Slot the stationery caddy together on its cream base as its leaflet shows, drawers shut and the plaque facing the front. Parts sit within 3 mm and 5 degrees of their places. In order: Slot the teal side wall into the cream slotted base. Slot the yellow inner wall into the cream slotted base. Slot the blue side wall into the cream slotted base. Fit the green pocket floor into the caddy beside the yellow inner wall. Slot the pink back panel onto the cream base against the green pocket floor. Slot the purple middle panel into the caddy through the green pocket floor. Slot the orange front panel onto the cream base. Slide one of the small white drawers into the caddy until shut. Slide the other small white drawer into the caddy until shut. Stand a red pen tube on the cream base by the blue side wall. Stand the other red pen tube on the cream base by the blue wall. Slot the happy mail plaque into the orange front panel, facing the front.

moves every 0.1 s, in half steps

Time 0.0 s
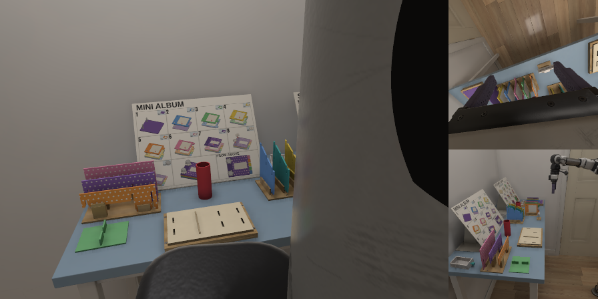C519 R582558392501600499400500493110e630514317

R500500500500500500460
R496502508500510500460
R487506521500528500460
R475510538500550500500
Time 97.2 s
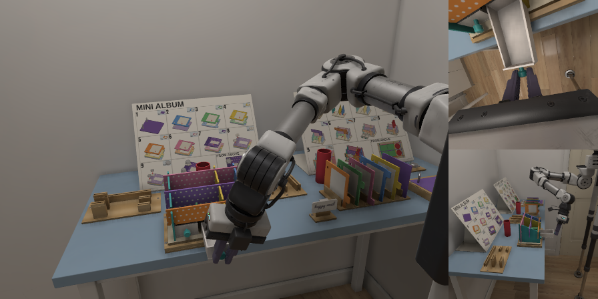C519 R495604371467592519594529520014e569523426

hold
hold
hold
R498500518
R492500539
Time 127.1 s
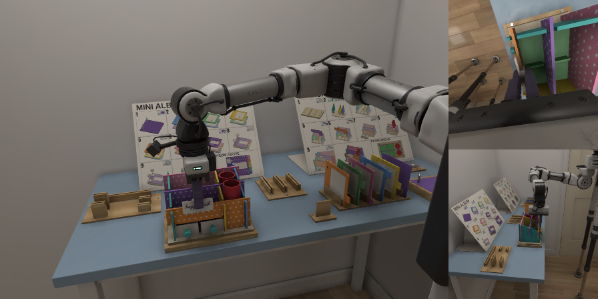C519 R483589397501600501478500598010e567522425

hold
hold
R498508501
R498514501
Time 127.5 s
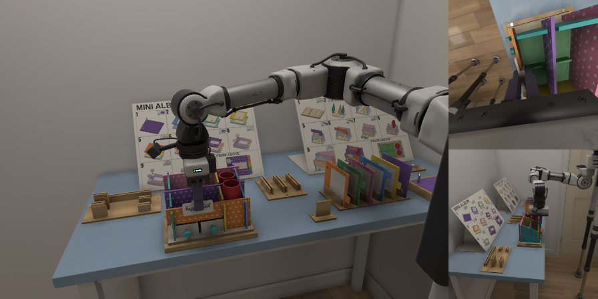C519 R483590396501600500478500597010e567523425

R501512502
R501508502
hold
hold
hold
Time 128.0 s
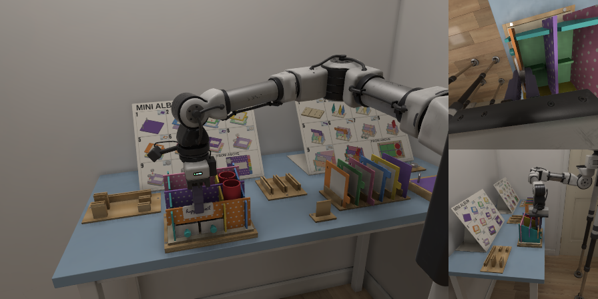C519 R483591396501600501478500597010e567523425

R500502500502500499514
hold
hold
hold
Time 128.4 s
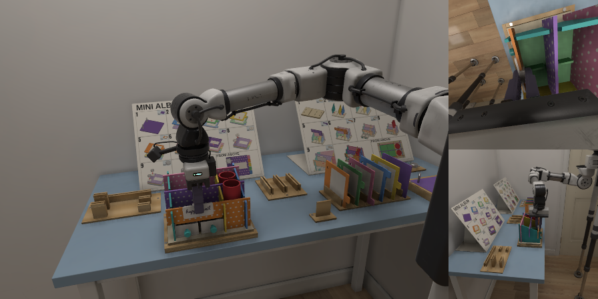C519 R483591396501600501478499597013e567523425

hold
R500500500
hold
hold
R500476500
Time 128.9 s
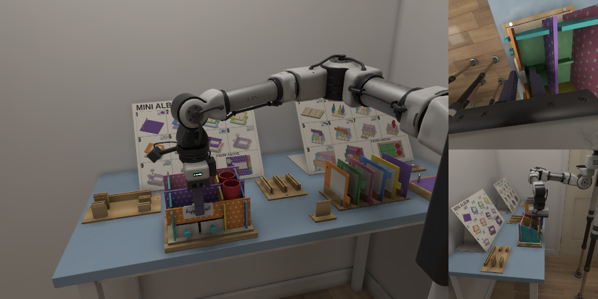C519 R483591397501600501478499597024e567523425

R499450498
R501420490
R501398480498500501536
R502396460
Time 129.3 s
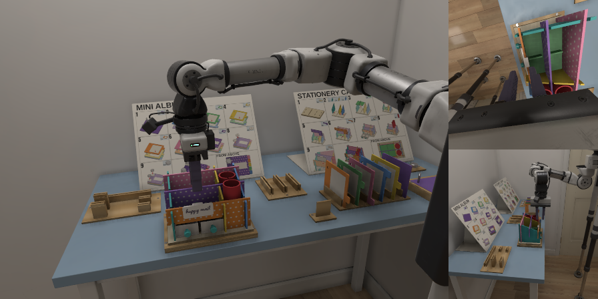C519 R483575395501600501478499597024e568515424

R504408445
R504432449
R504458466
R502480484
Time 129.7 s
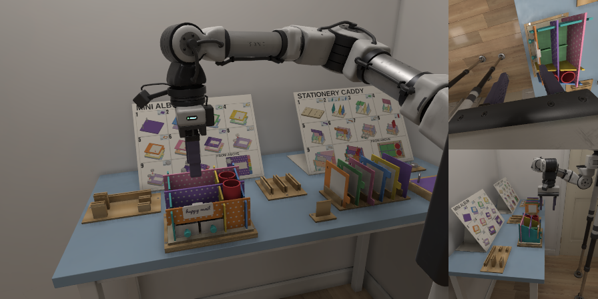C519 R484559384501600501478499598060e566507421

hold
hold
hold
hold
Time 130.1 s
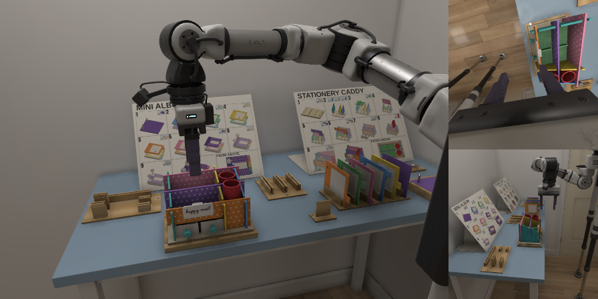C519 R484559384501600501478499598060e565506420

hold
hold
hold
hold
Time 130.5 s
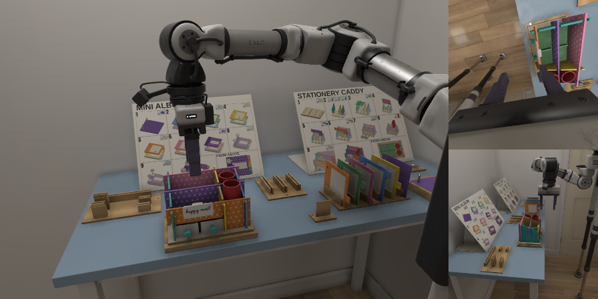C519 R484559384501600501478499598060e565506420

done
